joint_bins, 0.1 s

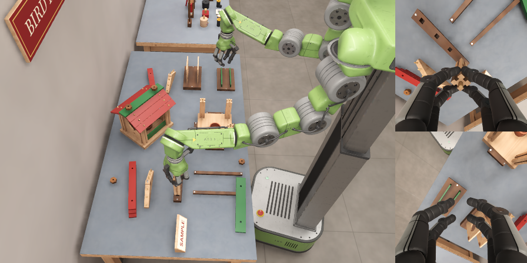R joints 10 -8 76 36 132 131 70, 528 -272 201, 0 0 -100, 60 80 0, 22, tips 18 -19 147, 18 19 146, -18 19 146, -18 -19 147. L joints 26 14 48 36 40 -120 -16, 544 429 150, 1 1 -100, -87 49 0, 0, tips 19 7 145, 18 -8 145, -18 -7 145, -18 6 145. Torso joints 823. Base. Camera 290 1022 1254, 17 -60 -78, -96 -29 1

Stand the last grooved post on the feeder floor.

128 128 128 128 128 128 128 44 128 128 128 128 128 128 128 128 128 128 128 128 125 122 139 129 133 119 137 0 128 128 128 128 128 128 128 128 128 128 128 128 128 128 128 128
